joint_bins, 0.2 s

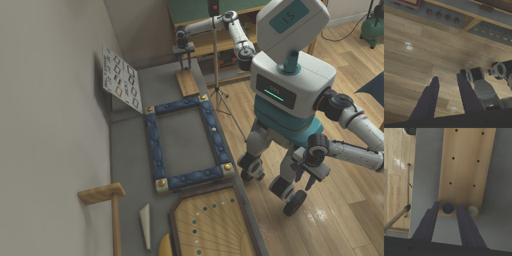R joints 78 127 -96 81 -80 76 -108, 67 -731 52, 0 0 -100, 87 -50 0, 38. L joints 91 74 -72 128 102 -105 51, 332 309 177, 0 0 -100, -8 -100 0, 38. Torso joints 343. Base. Camera 964 506 1242, -37 -53 -76, -74 67 -10

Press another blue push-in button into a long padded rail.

128 128 128 128 128 128 128 0 128 128 128 128 128 128 128 76 128 128 128 128
